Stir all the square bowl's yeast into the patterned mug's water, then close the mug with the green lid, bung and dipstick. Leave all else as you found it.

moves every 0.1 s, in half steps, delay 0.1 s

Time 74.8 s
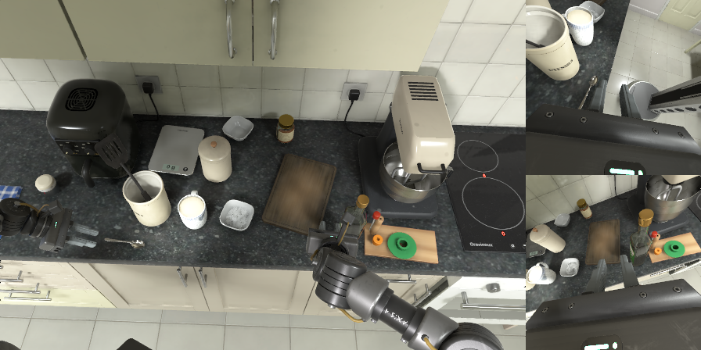C557 R549729361512564576599500485026e588669274 L389761364574567504505500400024e304718306

hold
hold
hold
hold
hold
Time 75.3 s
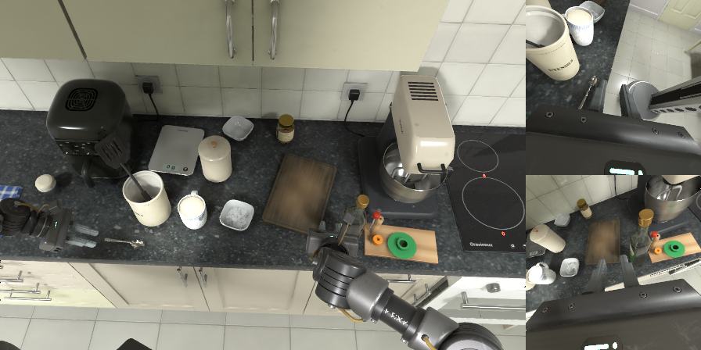C557 R549729361512564576599500485026e588669274 L389761364574567504505500400024e304718306

hold
hold
hold
hold
hold
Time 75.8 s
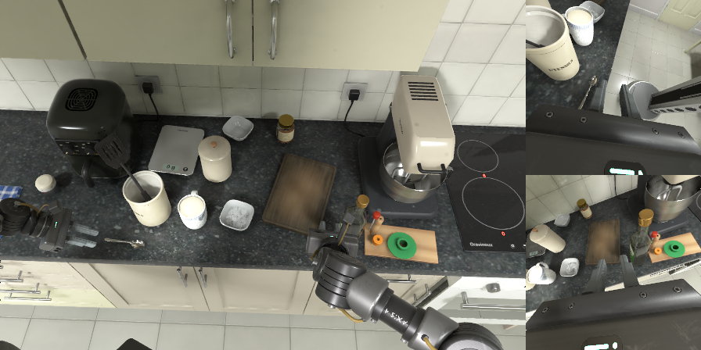C557 R549729361512564576599500485026e588669274 L389761364574567504505500400024e304718306

hold
hold
hold
hold
hold
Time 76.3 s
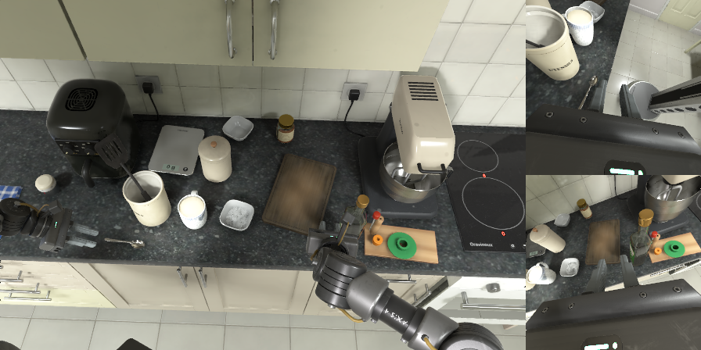C557 R549729361512564576599500485026e588669274 L389761364574567504505500400024e304718306

hold
hold
hold
hold
hold
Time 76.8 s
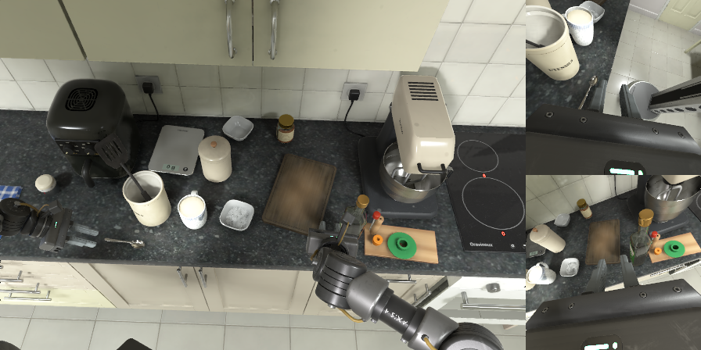C557 R549729361512564576599500485026e588669274 L389761364574567504505500400024e304718306

hold
hold
hold
hold
hold
